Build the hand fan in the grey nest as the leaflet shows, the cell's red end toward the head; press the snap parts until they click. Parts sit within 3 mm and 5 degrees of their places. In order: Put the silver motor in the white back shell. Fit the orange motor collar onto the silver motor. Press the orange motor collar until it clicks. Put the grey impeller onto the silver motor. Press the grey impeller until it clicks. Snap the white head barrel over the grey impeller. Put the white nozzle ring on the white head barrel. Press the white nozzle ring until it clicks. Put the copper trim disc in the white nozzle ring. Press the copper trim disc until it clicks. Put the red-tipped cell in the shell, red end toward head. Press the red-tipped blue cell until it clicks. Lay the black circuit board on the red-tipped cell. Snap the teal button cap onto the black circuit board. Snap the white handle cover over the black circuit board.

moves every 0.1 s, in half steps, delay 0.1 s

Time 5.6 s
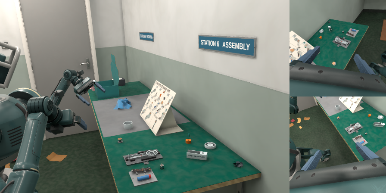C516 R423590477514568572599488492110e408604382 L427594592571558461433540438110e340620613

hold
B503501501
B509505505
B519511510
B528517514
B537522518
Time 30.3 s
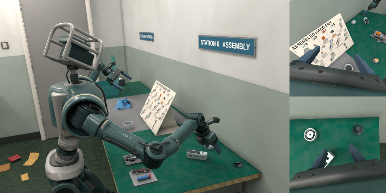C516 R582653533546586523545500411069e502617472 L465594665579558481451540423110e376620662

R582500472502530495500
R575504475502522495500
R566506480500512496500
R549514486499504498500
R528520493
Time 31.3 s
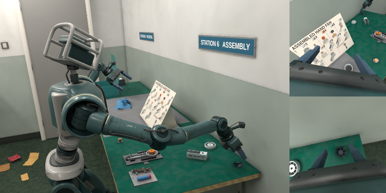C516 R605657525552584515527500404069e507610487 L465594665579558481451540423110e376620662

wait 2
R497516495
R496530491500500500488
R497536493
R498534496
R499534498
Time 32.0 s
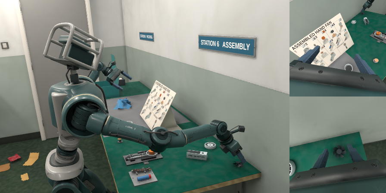C516 R604663524552584515527500404057e506612486 L465594665579558481451540423110e376620662

R500528500
R500516500
hold
hold
R500498500500500500482
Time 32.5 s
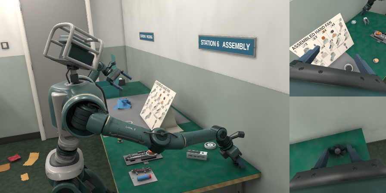C516 R604668523552584515527500404057e506613488 L465594665579558481451540423110e376620662

hold
hold
hold
hold
hold
R500484500500500500493
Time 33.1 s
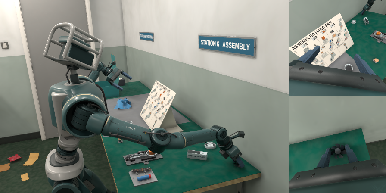C516 R604668523552584515527500404046e506613488 L465594665579558481451540423110e376620662

R496466502500500500504
R474454510
R447456519500498500500
R431468522500488500500e480530439
R426482526500476500500
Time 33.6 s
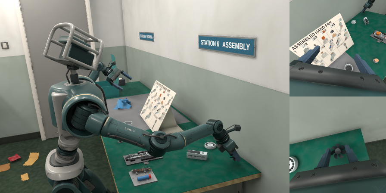C516 R597658526553584515528500404046e503616476 L465594665579558481451540423110e376620662

R414492533501470502500
R400494537501470502500
R394496538501472502500
R392498538501472502500
R393498540501472502500
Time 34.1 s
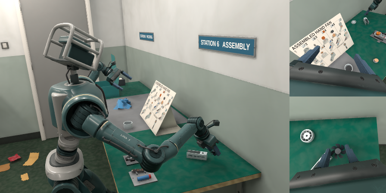C516 R572655535547584528552500414046e496622463 L465594665579558481451540423110e376620662

R390498539500472500500
R390498539498474501500
R392498538499474503500
R392498538501472502500
R390498539501472502500
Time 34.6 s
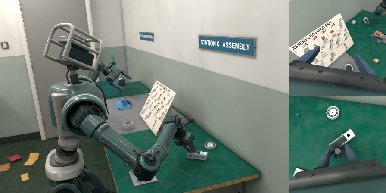C516 R543655546539584538571499430046e491625457 L465594665579558481451540423110e376620662

R390496539501474502500
R395496539501474502500
R402498536500470500500
R409500532500468500500
R420500527501476502500
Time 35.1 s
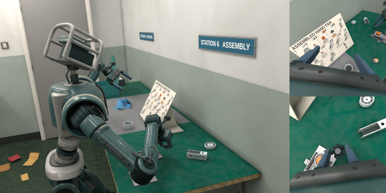C516 R514654556528584547587499451046e490629458 L465594665579558481451540423110e376620662

R432502524501486502500
R449510518
R468516511500498500500
R483514506
hold
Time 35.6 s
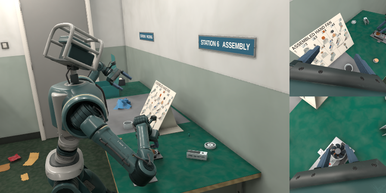C516 R500656561522584550591500459046e488632462 L465594665579558481451540423110e376620662

hold
hold
R502502499
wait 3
R499500498
R501502497
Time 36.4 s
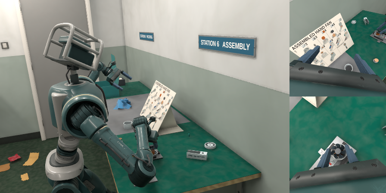C516 R500657561523584550591500459046e488632461 L465594665579558481451540423110e376620662

R501508497
R500516500
R498516501
R500512500
R500506500
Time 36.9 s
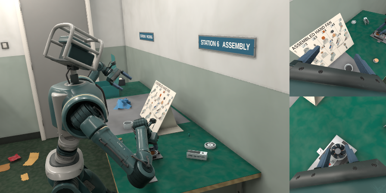C516 R500660561522584550591500459046e487633461 L465594665579558481451540423110e376620662

R500506500498500501500
hold
hold
hold
R500506500500500500511
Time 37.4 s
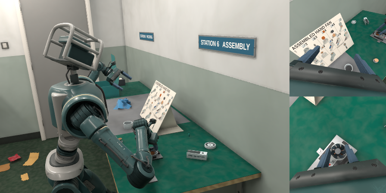C516 R500660561522584550591500459046e487633461 L465594665579558481451540423110e376620662

hold
hold
R500498500
hold
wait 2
R500488500
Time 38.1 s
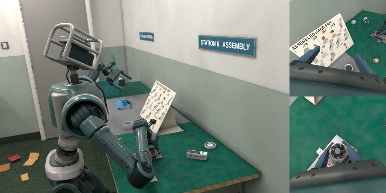C516 R500660561522584550591500459057e487633460 L465594665579558481451540423110e376620662

R501478502
R501472502
R499474503
R501484502
hold
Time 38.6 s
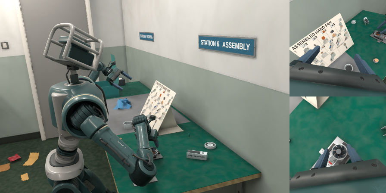C516 R500655561522584550591500459057e489632462 L465594665579558481451540423110e376620662

R500500500
R500500500500500500460
R500500500500500500460
R500500500500500500460
R500500500500500500461
hold
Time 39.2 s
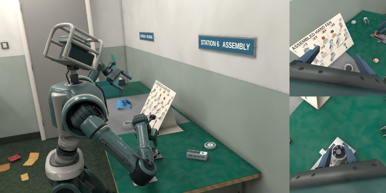C516 R500654561522584550591500459033e489632462 L465594665579558481451540423110e376620662

hold
hold
hold
hold
R500504500
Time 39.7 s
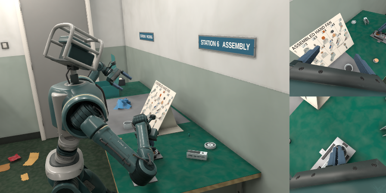C516 R500654561522584550591500459004e489632462 L465594665579558481451540423110e376620662

R500508500
R500510500
R500508500
hold
hold
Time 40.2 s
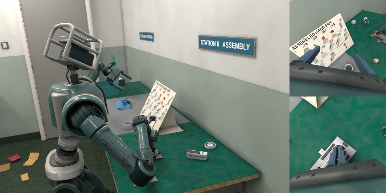C516 R500656561522584550591500459004e488632462 L465594665579558481451540423110e376620662

R500508500
R500514500
R499518498
R499522498
hold
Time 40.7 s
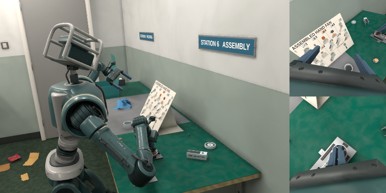C516 R500656561523583551591499459004e488633461 L465594665579558481451541423110e376620662

hold
R499516498
R499510498
R502504499
R500500500
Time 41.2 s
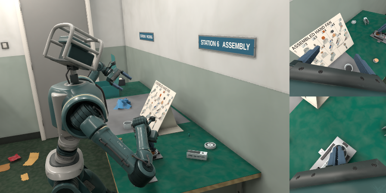C516 R500656561523583550591499459004e488633461 L465594665579558481451540423110e376620662

R500500500
R500500500
hold
hold
R500490500
R500480500
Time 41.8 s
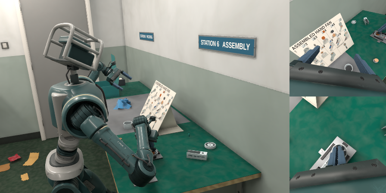C516 R500656561522584550591500459004e488632462 L465594665579558481451540423110e376620662

R500470500
R500464500
R501466502
R501476502
R500488500
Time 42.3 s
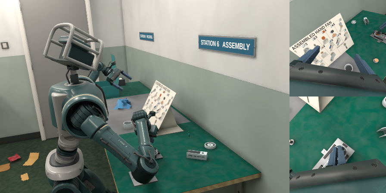C516 R500649561523584550591500459004e491630464 L465594665579558481451540423110e376620662

hold
hold
hold
B499501500
B499504500
B499508500
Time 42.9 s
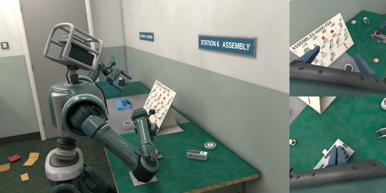C516 R500647561522584550591500459004e491630465 L465594666579558481451541423110e375620662

B499513500
B499518501
B498522501
B498525501
B497528500
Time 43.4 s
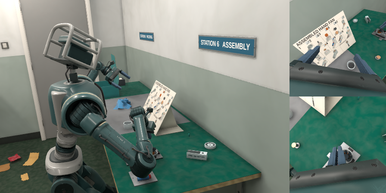C516 R496647571522584550591500460004e488630474 L461594675579558481451540423110e372620672

B497531501
B497534501
B497536501
B497537501
B497537501
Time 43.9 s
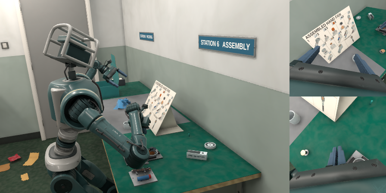C516 R489647589522584550592500460004e481630492 L454594693579558481452540422110e365620689

B497537501
B496537501
B496537501
B497535501
B498533501
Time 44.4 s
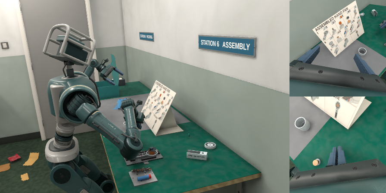C516 R482647608522584550592500460004e474630511 L446594712579558481452540422110e357620708

B498530501
B497527501
B497524500
B498521500
B499517500
